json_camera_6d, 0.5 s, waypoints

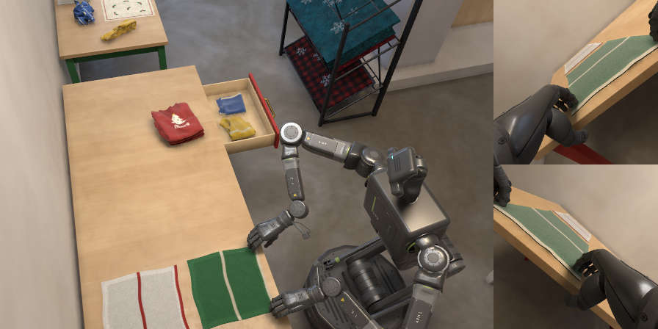R 53 331 1784, -37 69 61, -81 8 -58, 54, tips 15 14 124, 21 82 126, 4 83 125, -13 80 122, -27 85 110. L 128 523 1638, -40 62 68, 90 11 43, 57, tips 15 -12 124, 21 -84 125, 4 -85 125, -13 -82 121, -28 -83 109. Base. Camera 2383, 6 -62 -78
{"right": {"position": [0.053, 0.331, 1.784], "rotation": [0.455, 0.715, -0.531, -0.808, 0.081, -0.584], "gripper": 0.054, "thumb": [0.015, 0.014, 0.124], "index": [0.021, 0.082, 0.126], "middle": [0.004, 0.083, 0.125], "ring": [-0.013, 0.080, 0.122], "little": [-0.027, 0.085, 0.110]}, "left": {"position": [0.128, 0.523, 1.638], "rotation": [-0.193, -0.779, 0.597, 0.898, 0.106, 0.428], "gripper": 0.057, "thumb": [0.015, -0.012, 0.124], "index": [0.021, -0.084, 0.125], "middle": [0.004, -0.085, 0.125], "ring": [-0.013, -0.082, 0.121], "little": [-0.028, -0.083, 0.109]}, "base": [0.000, 0.000, 0.000]}

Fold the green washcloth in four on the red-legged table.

{"right": {"position": [0.059, 0.331, 1.786], "rotation": [0.455, 0.715, -0.531, -0.755, -0.007, -0.655], "gripper": 0.039, "thumb": [0.015, 0.026, 0.123], "index": [0.021, 0.074, 0.125], "middle": [0.004, 0.077, 0.125], "ring": [-0.013, 0.073, 0.122], "little": [-0.027, 0.075, 0.109]}, "left": {"position": [0.134, 0.522, 1.642], "rotation": [-0.192, -0.778, 0.599, 0.841, 0.184, 0.509], "gripper": 0.042, "thumb": [0.015, -0.019, 0.124], "index": [0.021, -0.074, 0.125], "middle": [0.004, -0.076, 0.125], "ring": [-0.013, -0.075, 0.121], "little": [-0.028, -0.077, 0.109]}, "base": [0.000, 0.000, 0.000]}
